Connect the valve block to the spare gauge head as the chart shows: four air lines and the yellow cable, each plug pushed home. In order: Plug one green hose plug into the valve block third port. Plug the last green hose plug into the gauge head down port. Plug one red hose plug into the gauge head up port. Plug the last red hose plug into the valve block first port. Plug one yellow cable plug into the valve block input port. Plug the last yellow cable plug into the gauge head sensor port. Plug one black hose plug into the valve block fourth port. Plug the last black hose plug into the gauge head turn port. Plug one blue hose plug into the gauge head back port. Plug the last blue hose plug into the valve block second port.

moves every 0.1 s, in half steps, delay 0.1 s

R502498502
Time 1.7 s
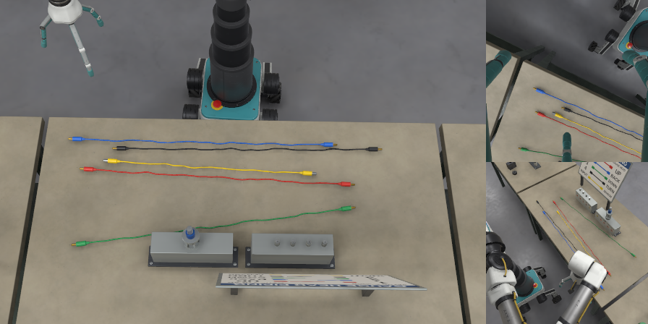C565 R398863506500600500600500493175t500404700i583548700m417548700e359799586

R502500502
R502510502e503496508
R504526501e505504507
R504542501e506514511
R504558499e508518511
R502568500e510518510
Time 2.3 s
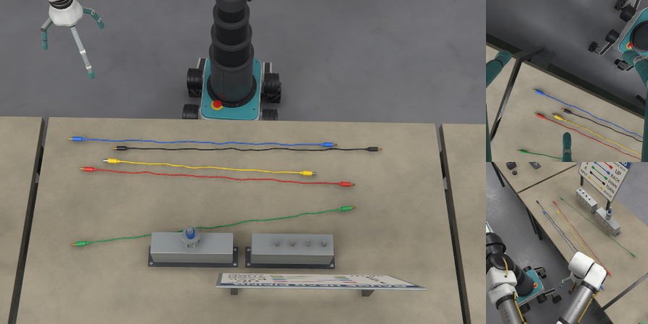C565 R398866506500600500600500493175t500404700i583548700m417548700e359800586

R502568500e510518508
R502560502e510518508
R504550501500500500500e509516506
R504546501e509516506
R504546501e511516506
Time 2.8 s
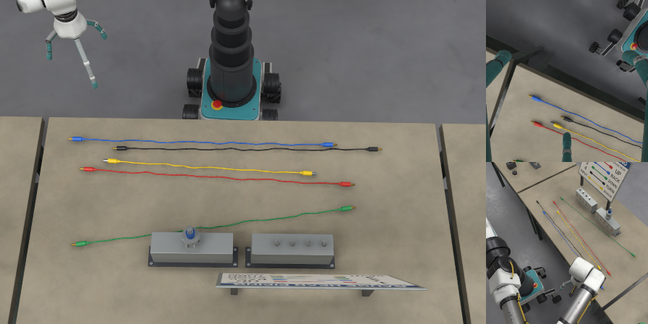C565 R398879506500600500600500493175t500404700i583548700m417548700e361805587

R504550501e511516506
R502548502e513514506
R502546500500500500500e513514506
R502550500e515514505
R502554500e517514503
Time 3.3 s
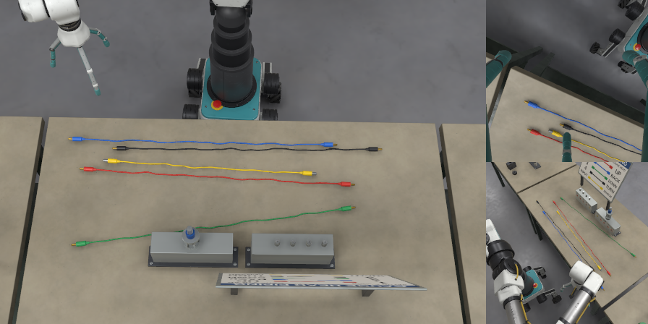C565 R398888506500600501600500493175t500404700i583548700m417548700e362808587

R502552502e519512505
R502552502e521510504
R502550502e523508506
R504546501e528506507
R502536502e530502511
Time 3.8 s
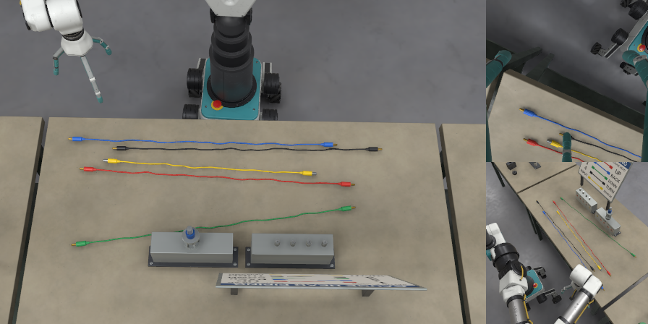C565 R398898506500600501600500493175t500404700i583548700m417548700e366811587

R505520503498500500500e526492512
R503506504e518490509
hold
hold
hold
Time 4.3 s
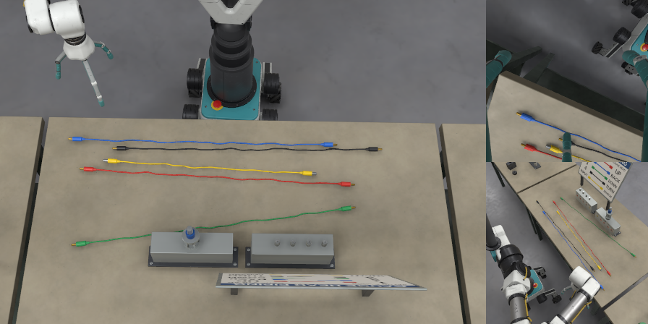C565 R398903506500600500600500493175t500404700i583548700m417548700e370809589

hold
hold
hold
B500505500
B499515501
B498528502
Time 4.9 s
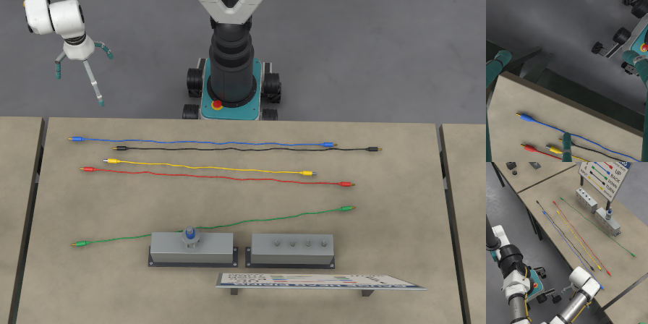C565 R398903506500600500600500493175t500404700i583548700m417548700e371809589

B497539503
B497550504
B496558505
B496564505
B496567505
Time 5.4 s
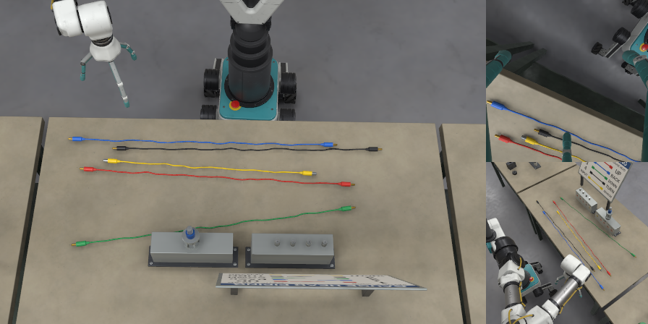C565 R420903505500600500600500494175t500404700i583548700m417548700e391809587

B495569505
B495569506
B495567506
B496563505
B496557504
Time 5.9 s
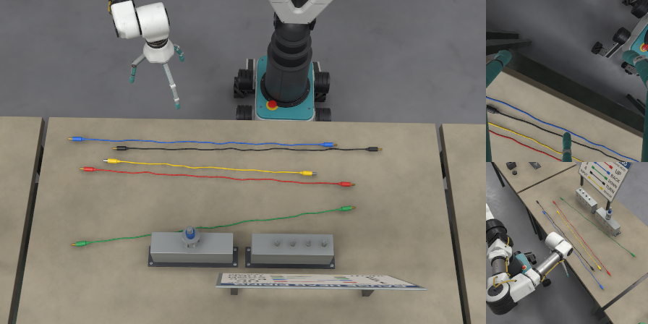C565 R457903504500600500600500496175t500404700i583548700m417548700e426809585

B497548504
B498538503
B498527502
B499515501
hold
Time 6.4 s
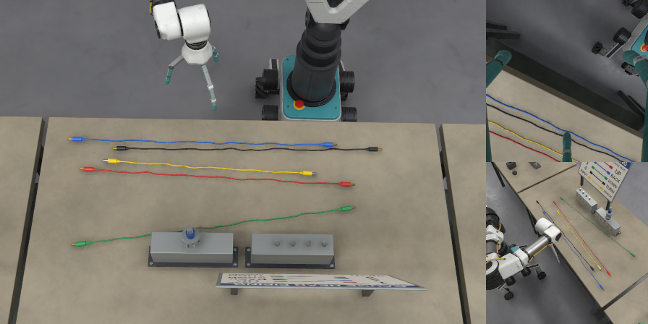C565 R481903503499600500600501497175t500404700i583548700m417548700e449809584

hold
hold
hold
hold
hold
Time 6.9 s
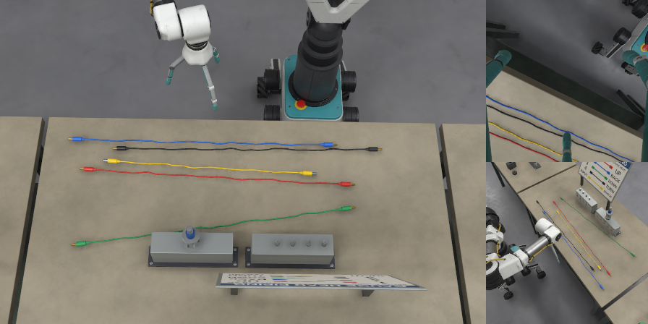C565 R480903503500600500600500497175t500404700i583548700m417548700e450809584

hold
hold
hold
hold
R520498483t500505500i495497500m505497500
R532500470t500511500i491495500m509495500
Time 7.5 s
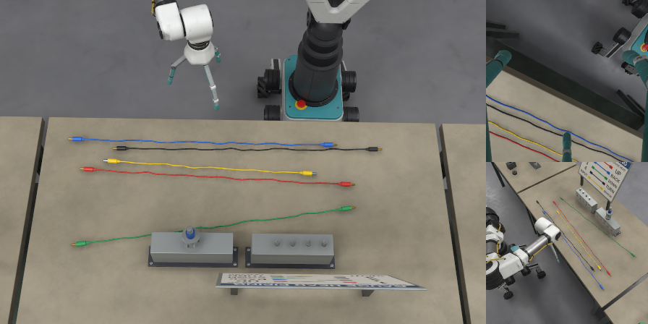C565 R481903503500600500600500497175t500404700i583548700m417548700e450809584

R534502469t500512500i490494500m510494500
R523502479t500511500i491495500m509495500
Rt500511500i490495500m510495500
Rt500511500i491495500m509495500
Rt500511500i491494500m509494500
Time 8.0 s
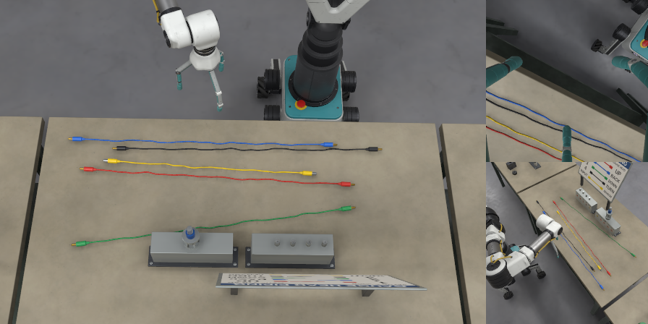C565 R486903499500600500600500497144t500422700i568539700m432539700e448812577

Rt500511500i491494500m509494500
Rt500511500i490494500m510494500
Rt500511500i490495500m510495500
R504496501t500511500i490495500m510495500
R506494501t500511500i490494500m510494500
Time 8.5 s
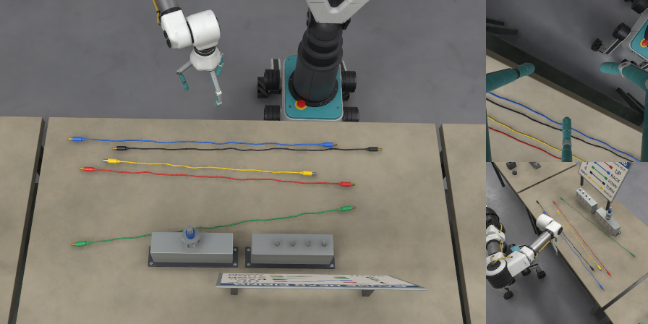C565 R486903499500600500600500497107t500441700i552530700m448530700e448812577

Rt500512500i490494500m510494500
Rt500512500i490494500m510494500
Rt500512500i490494500m510494500
Rt500512500i489494500m511494500
Rt500512500i489494500m511494500
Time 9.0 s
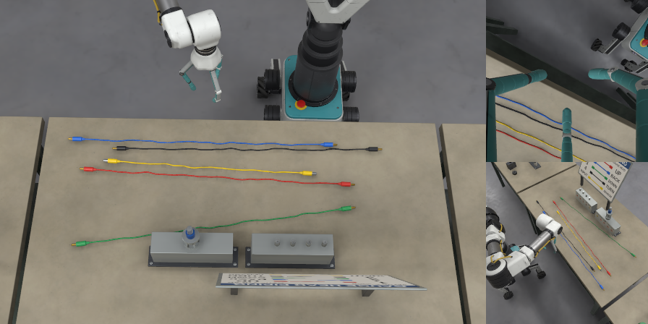C565 R486903499500600500600500497069t500461700i536521700m464521700e448812577

Rt500513500i489494500m511494500
Rt500512500i489494500m511494500
Rt500506500i495497500m505497500
R504498499500496498500t500503500i495497500m505497500
R505500495499492494500t500505498i495497498m505497498
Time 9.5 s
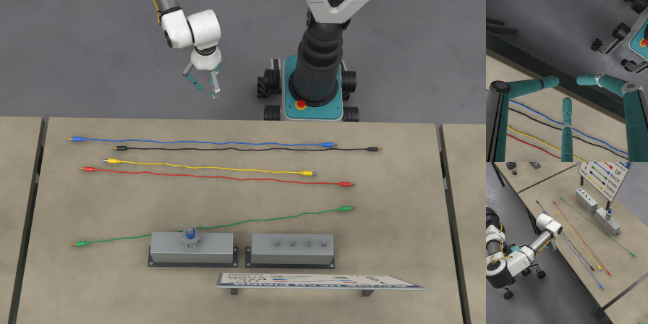C565 R486903499500600500600500497031t500480700i520512700m480512700e448812577

R507504489499488490500t500511497i488493496m512493496
R508506485498482486500t500499500i499499500m501499500
R509508479496478482500e483544496
R513510474495472480500e479554493
R516512468493466477500e476564489
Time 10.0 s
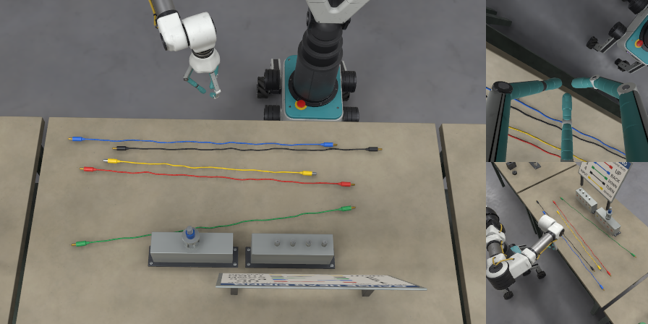C565 R487904496506600499600494506021t500482699i514508699m486508699e446815576

R519516461490460473500e476568485
R522518455488454469500e475576481
R526520450484450468500e478580473
R531520445481446466500e479582466
R536522439477440465500e481588460
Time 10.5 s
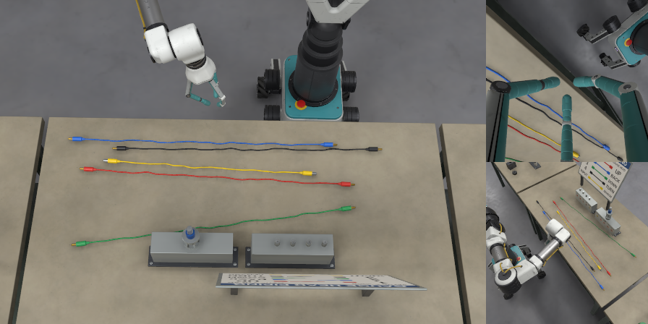C565 R492907489524597498592478532024t500481699i516509699m484509699e441829573

R542522434473436463500e484592452
R547524427467432462500e487592445
R552524423463430463500
R558524420457428463500
R565522415453426464500e505582413
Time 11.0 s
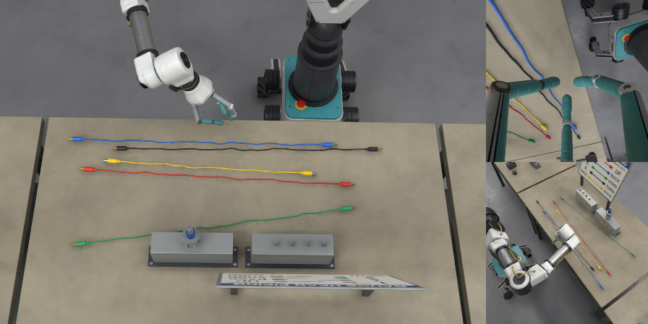C565 R500911476548588497564467570024t500481699i516509699m484509699e438846564

R571522414449426464500e512578406
R577520409445424467500e519574397
R583518408442424469500e524564394
R589514410438426470500e532556389
R593512409436428472500e537544386
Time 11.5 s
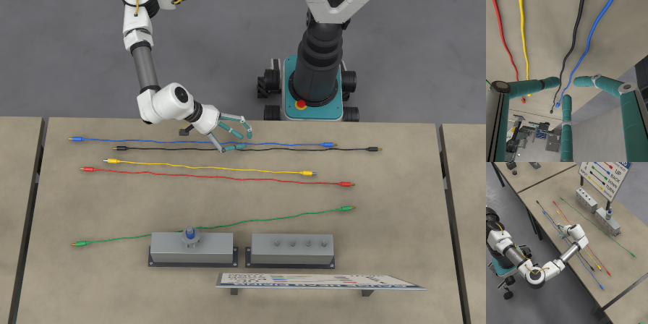C565 R515915460568573500516485598024t500481699i516509699m484509699e441861546

R597508411432428475500e543536385
R597506413432430477500e549526385
R598502415431432481500e554518388
R596498419431436483500e558508389
R595494423431438485500e561498393
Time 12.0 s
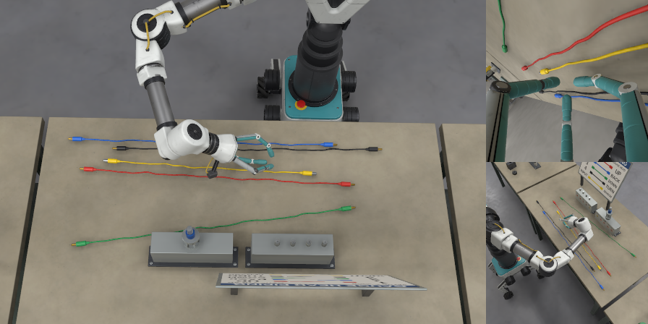C565 R533916443578562507470527591024t500481699i516509699m484509699e449868523

R593492425434440487500e563490399
R588490430434444489500e564484405
R584488434436446490500e565480411
R577486439438450492500e562474421
R571486444443454495500e561474427
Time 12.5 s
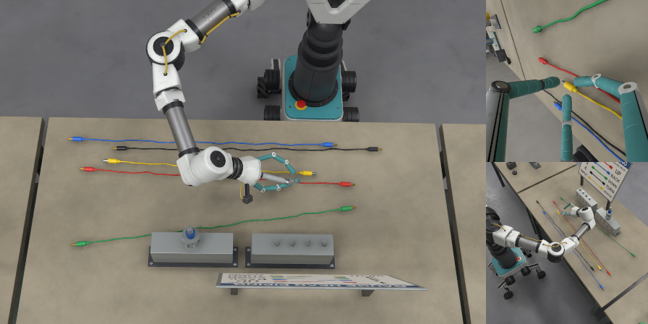C565 R550915429580559513445564554024t500481699i516509699m484509699e460866504

R564484449447458497500e558472436
R559482456451462498500e555474442
R551482461457466498500e552474449
R544484466462470499500e547476456
R539484471467474498500e542478464
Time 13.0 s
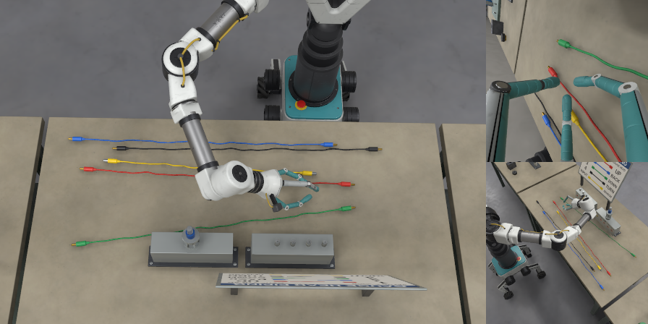C565 R561913419578561515437577513024t500481699i516509699m484509699e471861492

R531486478472478500500e535482471
R524488483478484501500e527486476
R517492490486488500500
R509494493492494501500
hold
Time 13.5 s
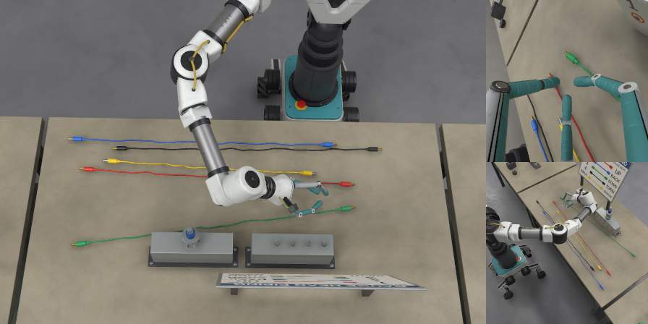C565 R567911414576563515438577490024t500481699i516509699m484509699e477857487

R504496501
R503496504498500500500
hold
hold
R504498501
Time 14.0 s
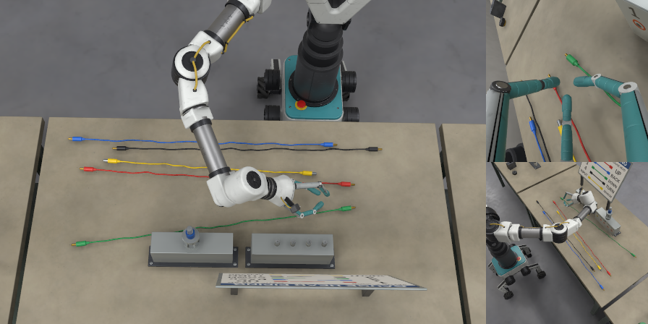C565 R567911414576564515438577488024t500481699i516509699m484509699e478856486

R514506498
R524514497500502500500
R539524493500504500500
R551532491500506500500
R559538490500506500500
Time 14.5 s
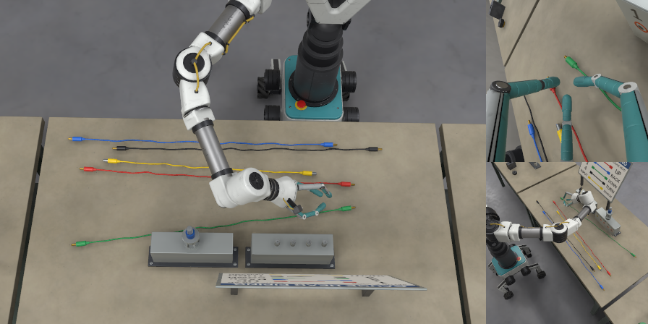C565 R570913413576563514438577488024t500481699i516509699m484509699e479857485

R561542490500506500500
R558542492
R552540495
R542532496
R530526500498502500500
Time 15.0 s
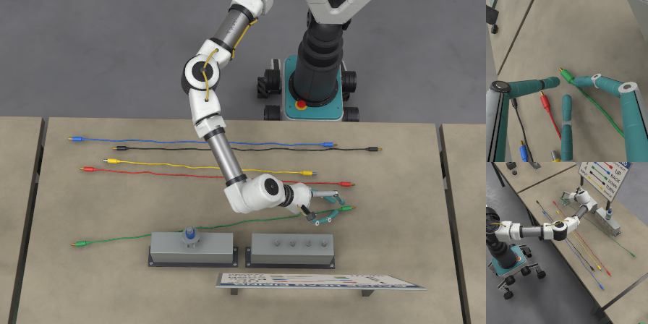C565 R580920411576563512437577491024t500481699i516509699m484509699e485862482

R518516502
hold
Ri501502501m499502501
hold
Ri502503501m499504501
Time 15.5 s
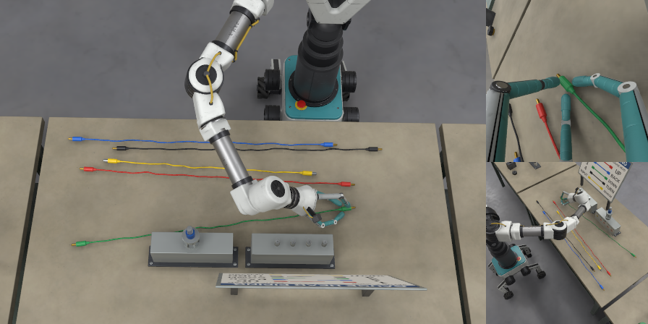C565 R584924410577563511437577490022t500481699i515507699m485507699e486864481

Ri502504501
Rm498505501
R500498502i502505501
R498496502m498506501
R496496503i503506502m498506502
R494500503
R494502503m498505501
Rm498505501
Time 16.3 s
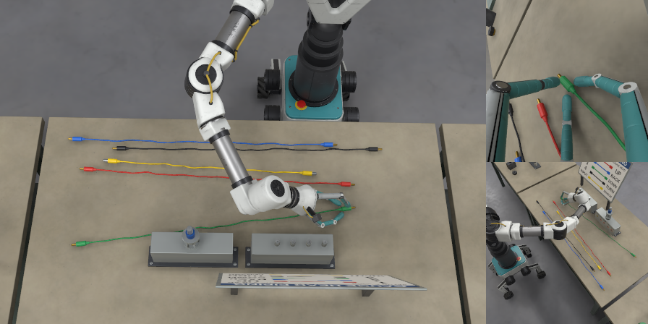C565 R584923410577563511438577490025t500481699i516509700m484509700e486864481

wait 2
R496506503t500504500i495498500m504499500
Rm505498500
R496506503t500504500i494498500m505498500
R498504502t500504500i495498500m504498500
Rt500504500i495498500m504498500
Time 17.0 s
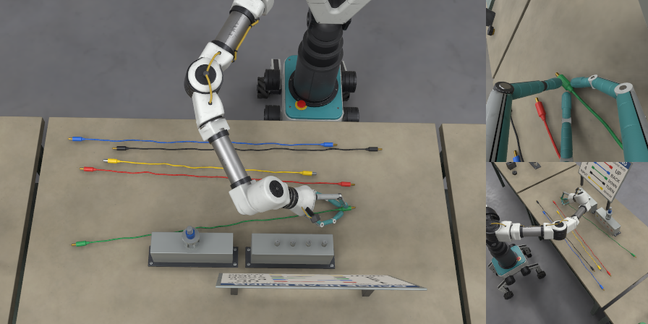C565 R583924410577563511437577490015t500485699i512506700m488506699e486864482

Rt500504500i497499500m504499500
Rt500502499i497499499m503500499
Rt500508497i490496496m509496496
hold
Rm508496497
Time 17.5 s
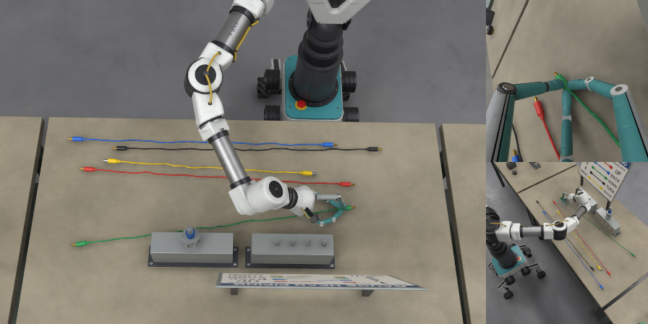C565 R582924410577563511437577490005t500489699i506503699m493503699e486864482

Rt500508498i490495496m509495497
Rt500509497i489494495m510495496
R500486502t500510497i487493495m512494495e502490498
R496470501t500511496i486492494m513493494
R488446500t500511496i484491493m514492494
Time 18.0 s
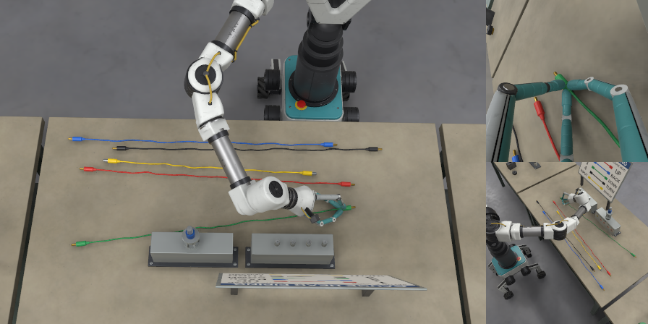C565 R582924410577563511437577491004t500490699i506503699m493504699e486864482

R480426499t500505499i491495496m508495497
R471422498t500502500i494496498m505497499
R467428496t500503499i493496497m506497498
R476450499t500497501i501500500m499501501
R486470500t500503499i494497497m506498498
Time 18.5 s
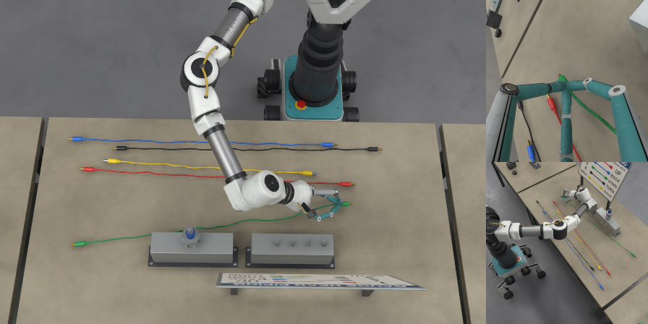C565 R578913409577563511437577490000t500493698i504502699m495502698e483858482

Rt500508497i487493494m512494495
Rt500505499i491496497m508497497
Rt500498502i502502501m497502501
Ri503503501m497503502
Rt500499501i503503501
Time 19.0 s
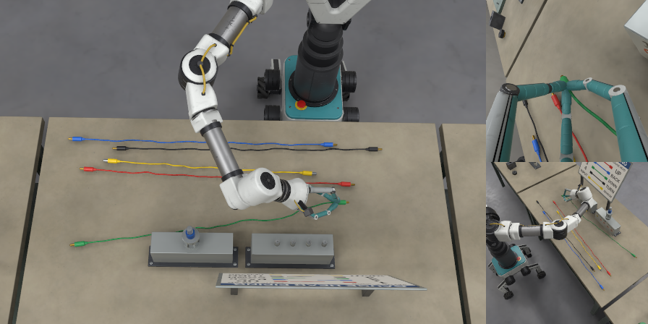C565 R576909409577563511437577491000t500493699i505503699m494502699e482856483

Rm499502501
hold
R504502503t500495500i503501500m497502500
R508510503t500490500i508504499m492504499
R515520504t500491500
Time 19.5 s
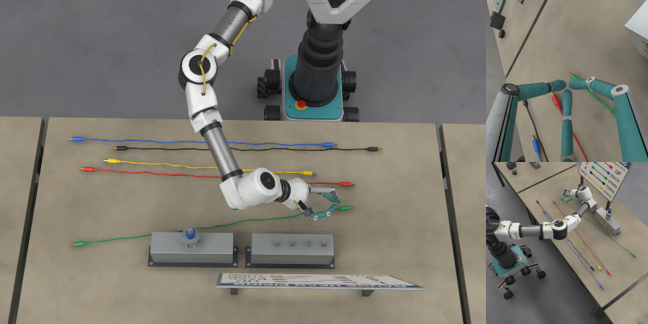C565 R576909409577563511437577491008t500490700i509506700m491506700e482856483

R517526504
R519528504
R519530504
R519530504
R519530504
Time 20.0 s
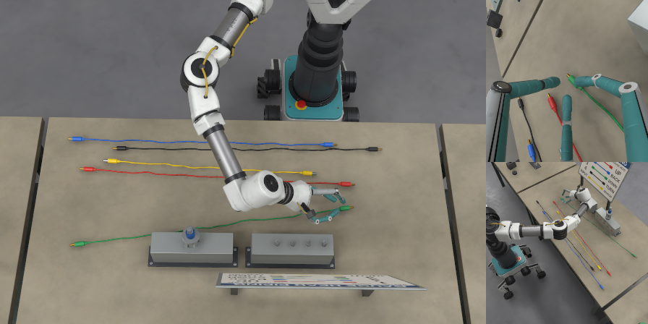C565 R579914409577563511437577490024t500481700i516509699m484509699e484859482

R514524502
hold
hold
hold
hold
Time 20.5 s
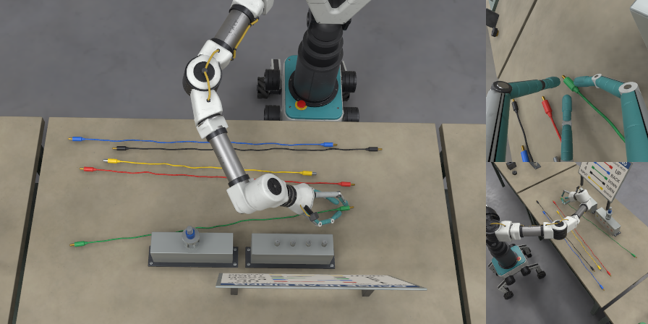C565 R581919409577563511437577491024t500481700i516509699m484509699e485861482

hold
hold
R503498504
hold
R501498504
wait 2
R504510503
R506520503502500502500
R507528505
R507526505
